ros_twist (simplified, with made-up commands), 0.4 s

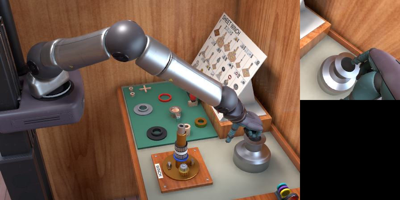R 667 -172 135, -3 13 -99, 99 11 -2, 64, tips 15 -7 125, 15 100 126, 6 43 74, -10 40 66, -21 39 60. Base. Camera 206 -1041 954, 14 81 -57, 98 -19 -3

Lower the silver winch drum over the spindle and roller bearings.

twist: {linear: {x: 0.076, y: 0.005, z: -0.001}, angular: {x: -0.18, y: -0.02, z: -0.15}}
gripper: {position: 0.064}
thumb: {thumb_x: 0.000, thumb_y: 0.000, thumb_z: 0.000}
index: {index_x: 0.000, index_y: 0.000, index_z: 0.000}
middle: {middle_x: 0.000, middle_y: 0.000, middle_z: 0.000}
ring: {ring_x: 0.000, ring_y: 0.000, ring_z: 0.000}
little: {little_x: 0.000, little_y: 0.000, little_z: 0.000}
cmd_vel: {linear: {x: 0.000, y: 0.000}, angular: {z: 0.000}}
